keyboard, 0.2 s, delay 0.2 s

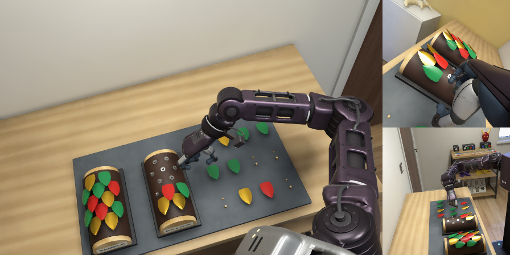R -48 845 442, 3 98 -19, -96 -2 -26, 26, tips 13 13 90, 13 66 91, 5 36 62, -9 34 53, -18 33 47. Base. Camera 961, -7 83 55, 100 8 0

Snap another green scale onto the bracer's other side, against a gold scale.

> d30 f25 w19 i1 j1 little -1 0 1
